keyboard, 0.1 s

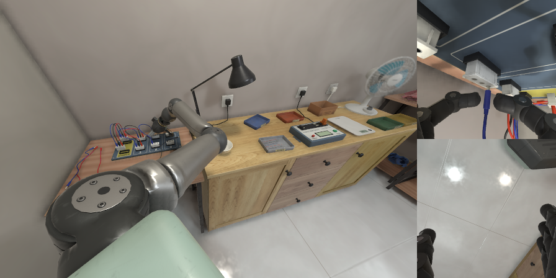R 481 556 -187, 0 100 0, -71 0 71, 126, tips 0 -75 145, 23 74 147, 0 74 147, -23 74 147. L -347 508 700, -63 72 29, -38 3 -92, 14, tips 0 17 129, 23 -95 136, 0 -14 131, -23 -93 137. Base. Head 45 38. Camera 551, 0 62 79, 100 0 0

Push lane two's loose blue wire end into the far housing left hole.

L> a1 r3 k1 l1 x1 index 0 -2 -2
